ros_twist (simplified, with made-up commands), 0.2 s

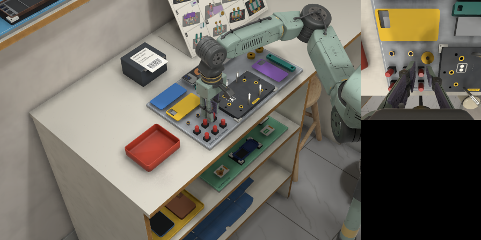R 632 139 894, 0 0 -100, -1 -100 0, 25. Base. Camera -127 984 2080, 50 -46 -73, -72 -69 -5

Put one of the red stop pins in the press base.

twist: {linear: {x: 0.000, y: -0.002, z: -0.006}, angular: {x: 0.00, y: 0.00, z: 0.00}}
gripper: {position: 0.025}
cmd_vel: {linear: {x: 0.000, y: 0.000}, angular: {z: 0.00}}
